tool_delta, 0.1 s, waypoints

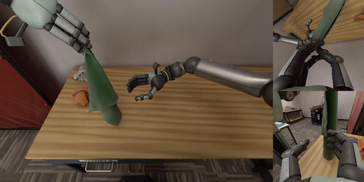R -9 399 342, -86 13 -49, -50 1 87, 50, tips 0 -35 145, 23 33 147, 0 33 147, -23 33 147. L -153 171 332, 55 80 24, -71 30 64, 0, tips 0 2 142, 23 6 142, 0 -15 150, -23 8 141. Base. Head 0 49. Camera 1443, 0 75 66, 100 0 0

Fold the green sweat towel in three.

R506517520513501499501t500499500i500500500m500500500r500500500 L500500499501500499500t500485491i500501499m500522490r500500500 B500500500 E500501
